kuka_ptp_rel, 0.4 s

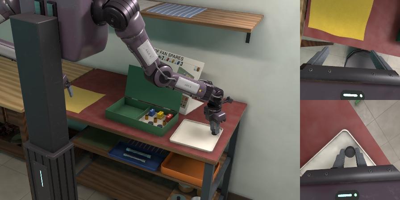R joints 25 13 22 38 -3 -56 6, 527 -459 809, 15 -8 -99, -48 -88 0, 27. L joints -56 37 -5 125 0 -48 49, 244 286 917, 35 8 -93, 22 -98 0, 110. Torso joints 938. Base. Camera -855 -900 1702, 76 45 -46, 52 -85 3

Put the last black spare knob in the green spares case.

R: PTP_REL {A1 -0.44, A2 -0.17, A3 0.09, A4 0.86, A5 -0.05, A6 -0.40, A7 0.06}
R: GRIP(0.5)
